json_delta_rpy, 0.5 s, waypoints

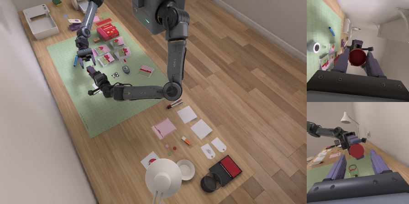R 465 -43 207, 18 98 0, 98 -18 0, 63. L 475 17 208, 17 -98 0, -2 0 100, 44. Base. Camera 579 879 1066, -30 -46 -84, -84 54 1

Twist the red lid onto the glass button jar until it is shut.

{"right": {"position": {"x": 3.9, "y": 41.6, "z": 1.3}, "rotation": {"roll": -0.2, "pitch": -0.4, "yaw": 0.0}, "grip": 0.60}, "left": {"grip": 0.39}, "base": {"forward": 0.0, "left": -0.1, "turn_left": 0.0}}
